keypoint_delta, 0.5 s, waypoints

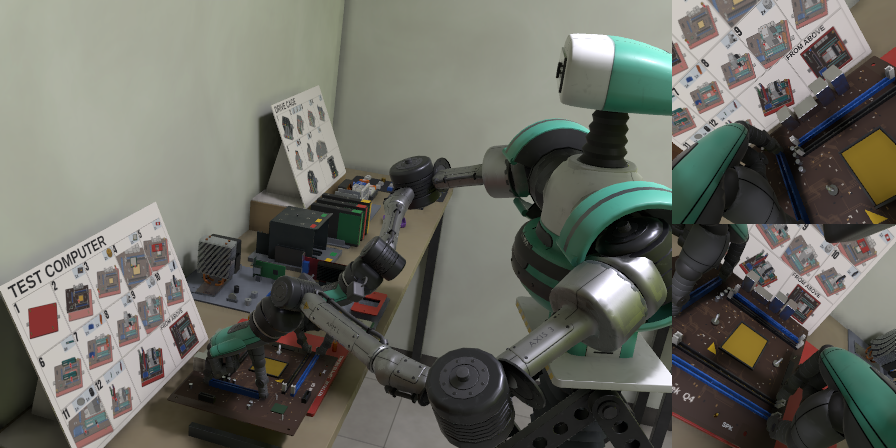R 22 665 1118, -1 100 -1, -95 0 30, 8, tips 15 30 124, 15 61 125, 7 45 63, -10 43 56, -22 42 51. L -106 672 990, 1 100 0, 96 -1 -29, 60, tips 15 5 125, 15 -96 126, 6 -45 63, -10 -43 55, -22 -41 51. Base. Camera 1565, 3 35 94, 100 -10 0

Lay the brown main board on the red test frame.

R515500604493500503509500498t502523492i504478491m500500500r500500500l500500500 L517500604484500504512499495t501475503i501524501m500500500r500500500l501501501 B500500500
